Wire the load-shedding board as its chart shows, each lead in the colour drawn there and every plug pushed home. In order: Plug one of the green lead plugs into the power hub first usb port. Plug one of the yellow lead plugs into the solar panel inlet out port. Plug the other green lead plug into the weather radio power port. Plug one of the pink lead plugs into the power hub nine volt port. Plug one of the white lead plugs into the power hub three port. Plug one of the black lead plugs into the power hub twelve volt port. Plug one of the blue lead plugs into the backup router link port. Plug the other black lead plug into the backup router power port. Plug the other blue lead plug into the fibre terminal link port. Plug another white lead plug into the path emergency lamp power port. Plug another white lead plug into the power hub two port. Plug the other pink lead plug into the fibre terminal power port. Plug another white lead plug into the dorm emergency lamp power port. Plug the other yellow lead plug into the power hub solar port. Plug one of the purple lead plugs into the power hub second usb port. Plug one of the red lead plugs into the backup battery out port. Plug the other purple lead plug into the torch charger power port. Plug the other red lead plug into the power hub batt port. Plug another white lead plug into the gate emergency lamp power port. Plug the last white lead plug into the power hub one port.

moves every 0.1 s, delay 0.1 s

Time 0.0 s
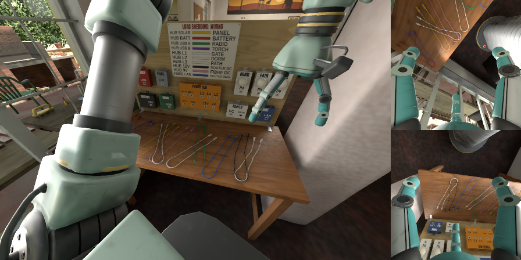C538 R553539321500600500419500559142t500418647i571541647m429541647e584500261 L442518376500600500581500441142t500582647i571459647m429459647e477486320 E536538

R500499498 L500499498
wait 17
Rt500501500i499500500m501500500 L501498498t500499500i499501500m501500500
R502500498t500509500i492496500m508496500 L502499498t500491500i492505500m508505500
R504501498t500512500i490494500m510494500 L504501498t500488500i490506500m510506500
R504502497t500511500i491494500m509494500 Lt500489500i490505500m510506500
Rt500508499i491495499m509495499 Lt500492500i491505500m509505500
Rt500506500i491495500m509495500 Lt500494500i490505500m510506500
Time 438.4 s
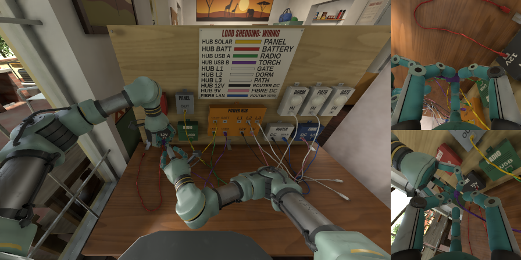C536 R475592343458500591516598507032t500476647i521512646m479512646e565599311 L464596358507600502423504563014t500514630i512497630m484489632e407551314 E500536

hold
hold
hold
hold
R496503502503502501500t500505500i496498500m504498500
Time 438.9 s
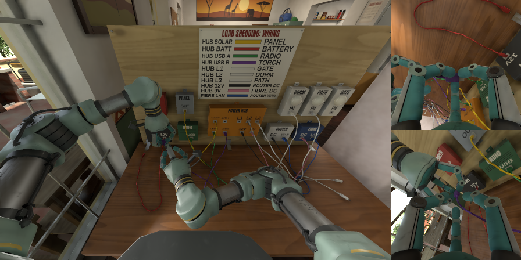C536 R475592343458500591516598507032t500476647i521512646m479512646e565599311 L464596358507600502423504563014t500513631i512497630m484489633e407551314 E500536

R491508506505504503500
R486510510506504503500t500505500i496498500m504498500
R486509513505504503500t500503500i496498500m504498500
R488505514t500504498i495497498m505497498
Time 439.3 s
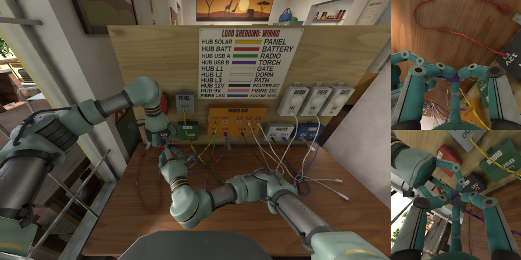C536 R471595347462494592514598513022t500482647i517510646m483510646e561602310 L464596358507600502423504563014t500513631i512497630m484489633e407551314 E500536

R492501513502501501500t500501500i498499500m502499500
R496498509t500505498i495497497m505497497
Rt500498501i501501501m499500501 Lm510508493
Rt500499501i501500501
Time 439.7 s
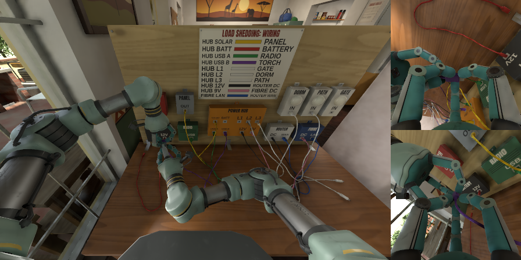C536 R469596350463492593513598514013t500485645i513507645m488507645e559601311 L464596358507600502423504563014t500513631i512497630m484489633e407551314 E500536

Rt500502501i500500502m500500502
Ri497498501m503498501
Rt500505500i496498500m504498500
Rt500501500i499499500m501499500
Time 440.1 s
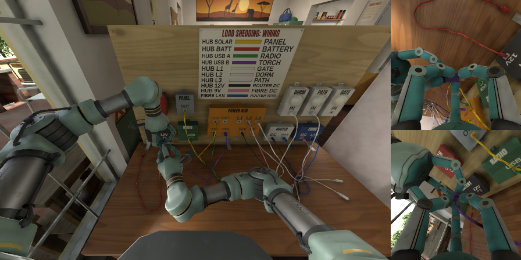C536 R469596351463492593513598514011t500487647i512507647m488507647e559601311 L464596358507600502423504563014t500513631i512497630m484489633e407551314 E500536

Rt500505498i494496497m506496497
Rt500501500i498499500m502499500
Rt500506497i493496496m507496496
Rt500510495i488493493m512493493
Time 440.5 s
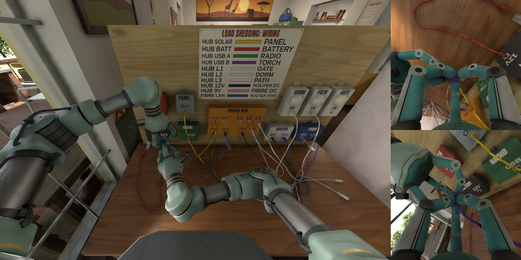C536 R469596351463492593513598514005t500489646i509505646m491505646e559601311 L464596358507600502423504563014t500513631i512497630m484489633e407551314 E500536

Rt500508496i491495494m509495494
R500499501t500508496i490494494m509495495
R499498503t500509496i489494494m510494494e499494504
Rt500509495i488493493e499494504
Rt500510495i487493492m512493493 Li494498498m511508492
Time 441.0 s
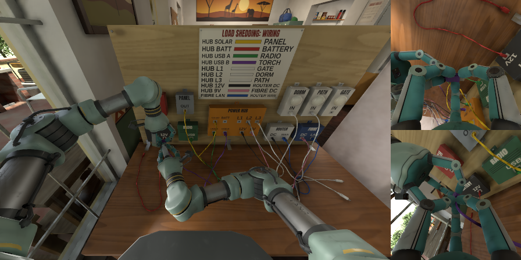C536 R468596351463492593513598514002t500491645i508505645m493504645e558600312 L464596358507600502423504563014t500514631i512497630m484490633e407551314 E500536

Rt500512493i485492490m513492491
Rt500513493i483490489m515491490
Rt500514492i482490488m516491489
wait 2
Lt500498499i497499499m506504497
Lt500500499i499500500m501500500
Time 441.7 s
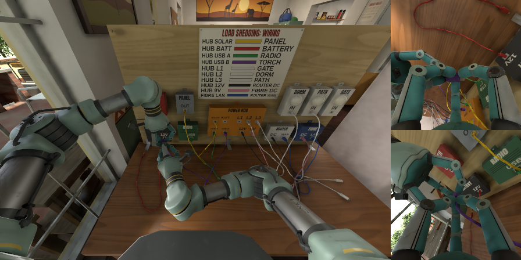C536 R468596351463492593513598514001t500491645i508505645m494504644e558599312 L464596358507600502423504563014t500514632i512497630m484490633e407551314 E500536

Lt500502500i501499500m499499500
Lt500503500i503498500m498499500
R501498500 Lt500504500i504497500m497498499
Rt500511494i485492491m513492491 Lt500507500i508494501m495497499
